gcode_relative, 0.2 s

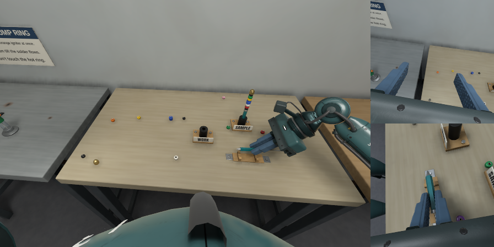R 433 -183 54, -1 63 -78, 100 2 0, 11. L 358 393 389, 82 4 -57, -2 -99 -10, 82. Base. Head 5 45. Camera 110 7 473, 70 6 -71, 9 -100 0

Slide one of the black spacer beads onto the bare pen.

T1 G91 G1 X3.7 Y9.4 Z13.6 A-4.5 B-2.7 C2.9 S7.6
T2 G91 G1 X6.8 Y5.2 Z-43.1 A-0.5 B2.3 C-1.8 S46.8
